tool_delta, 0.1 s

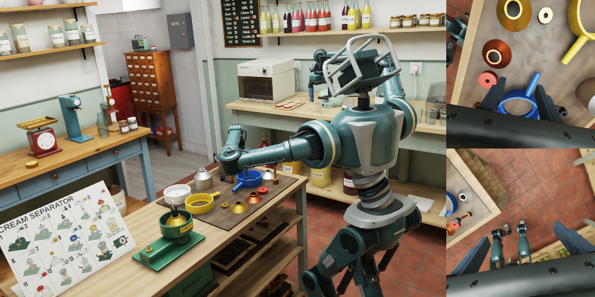R 454 472 1895, 0 100 0, 87 0 49, 110. L 10 737 1643, 1 100 1, -88 0 48, 50. Base. Camera 870, -3 35 94, 100 10 0

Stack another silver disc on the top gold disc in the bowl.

R500500500 L447492510500500500500 B500500500
